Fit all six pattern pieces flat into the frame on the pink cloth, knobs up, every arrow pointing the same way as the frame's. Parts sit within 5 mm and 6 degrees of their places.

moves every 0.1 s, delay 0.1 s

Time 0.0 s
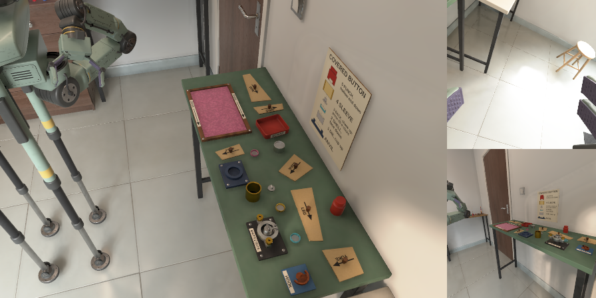C548 R389658456516556419417464458120e393685571

hold
B501498499
B504494495
B508488491
B513482486
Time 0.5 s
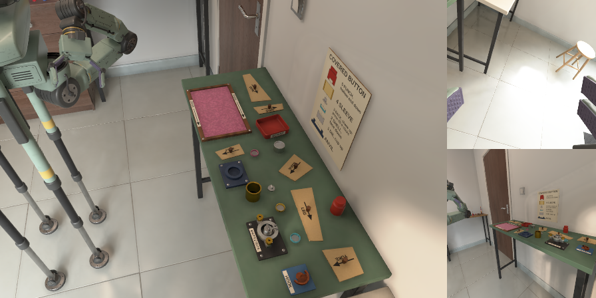C548 R390658455515556419416464459120e394685570

B517476482
B520470477
B523465474
B526461471
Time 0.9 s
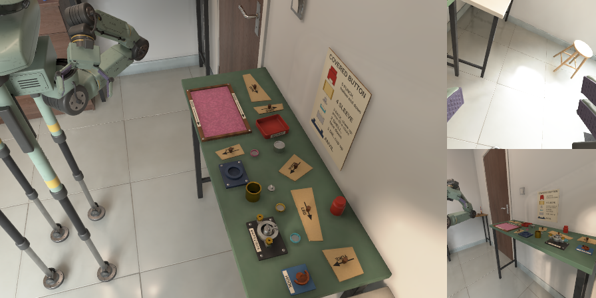C548 R399658442511556418414464464120e407685558

B528459469
B528457467
B529456466
B530454465
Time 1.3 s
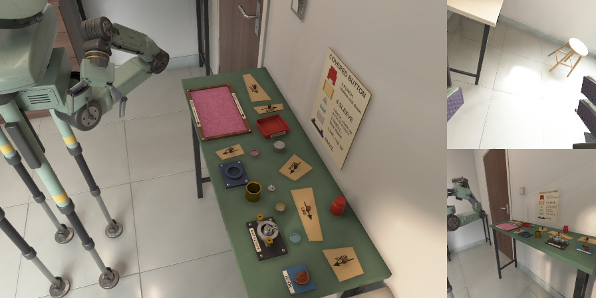C548 R412658420503556417411464472120e430685536

B529456467
B528458468
B526461470
B524463472
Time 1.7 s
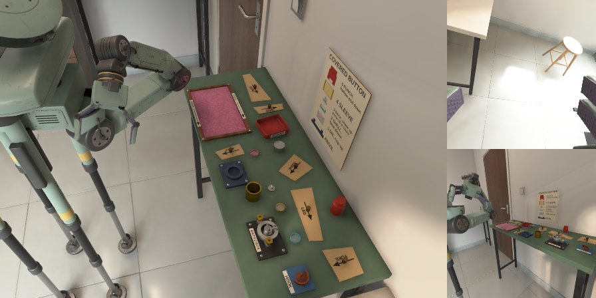C548 R423658395495557418409464480120e453685508

B522467475
B518473479
B515478483
B511484488
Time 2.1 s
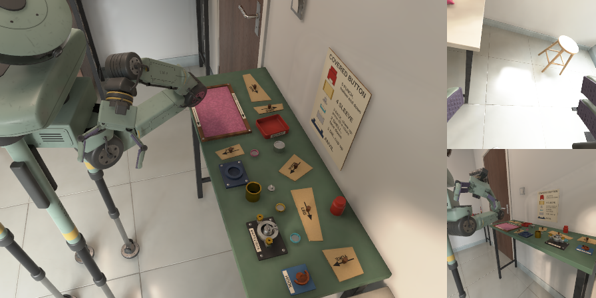C548 R429658376490557418408463486120e468685486

B507490492
hold
hold
hold
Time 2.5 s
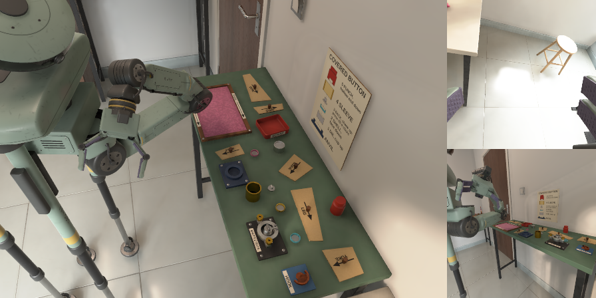C548 R431658371488557418408463488120e472685478

hold
hold
hold
R504502504501498500460
R509504509502495499460
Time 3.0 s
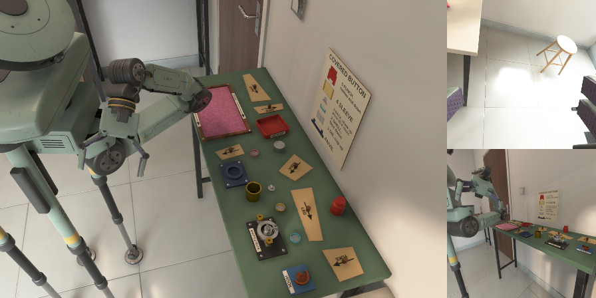C548 R431658372488556418408464488120e472685479

R517507518504491499460
R524510526506488498460
R530512532507485498460
R532513535507483498460
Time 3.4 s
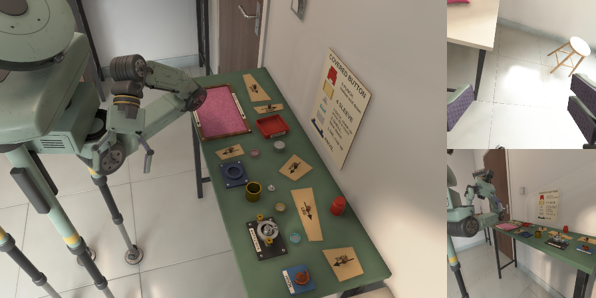C548 R437661378498561420409466476099e467688484

R533514536508482498460
R533514536509482499460
R534514536509483500460e478510513
R534514536509483500500e477507512
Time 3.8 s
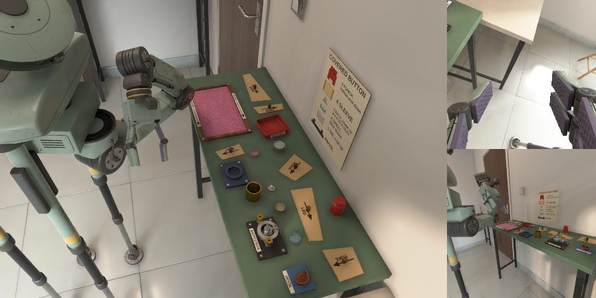C548 R451667392518568429417472452062e455694492

R534515537509482500500e463501518
R532514536509482500500e452493522
R533514537509482501500e449489521
R533514537508482502500e451485516
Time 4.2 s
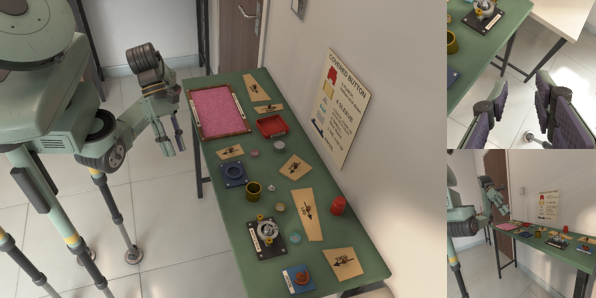C548 R465672407533576444432478430032e441696499

R533514537508482502500e459483511
R532513537508482502500e463478509
R533514537508482502500e473481505
R533513537508482503500e483483503
